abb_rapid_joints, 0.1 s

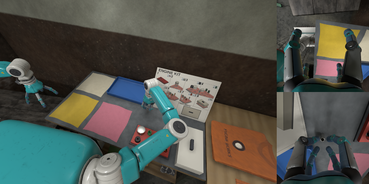R joints 63 61 -48 87 -99 98 91, 520 -352 68, 0 0 -100, -58 81 0, 29, tips 0 -21 123, 22 0 123, 0 22 123, -22 0 123. L joints 99 83 -72 129 -66 90 113, 343 268 203, 0 0 -100, 71 70 0, 126, tips 0 73 123, 73 0 123, 0 -73 123, -73 0 123. Torso joints 361. Base. Camera -24 -373 782, 68 12 -72, 20 -98 3
T_ROB_R: MoveAbsJ [63.4,61.0,-48.4,87.4,-98.8,97.9,90.8], vmax, fine, tool0;
T_ROB_R: g_MoveTo 29.5;
T_ROB_R: Set_thumb [0.0,-21.3,123.3];
T_ROB_R: Set_index [21.8,0.0,123.0];
T_ROB_R: Set_middle [0.0,21.6,123.2];
T_ROB_R: Set_ring [-21.9,0.0,123.0];
T_ROB_L: MoveAbsJ [99.0,82.9,-71.7,129.3,-66.5,90.2,113.1], vmax, fine, tool0;
T_ROB_L: g_MoveTo 126.1;
T_ROB_L: Set_thumb [0.0,72.7,123.1];
T_ROB_L: Set_index [72.8,0.0,123.1];
T_ROB_L: Set_middle [0.0,-72.8,123.1];
T_ROB_L: Set_ring [-72.8,0.0,123.1];
Set_torso [361.3];
Set_base [0.0,0.0,0.0];

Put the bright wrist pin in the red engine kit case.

T_ROB_R: MoveAbsJ [63.2,61.0,-48.4,87.3,-98.9,97.7,90.6], vmax, fine, tool0;
T_ROB_R: g_MoveTo 22.5;
T_ROB_R: Set_thumb [0.0,-16.8,121.8];
T_ROB_R: Set_index [16.3,0.0,120.9];
T_ROB_R: Set_middle [0.0,15.6,121.2];
T_ROB_R: Set_ring [-16.3,0.0,121.0];
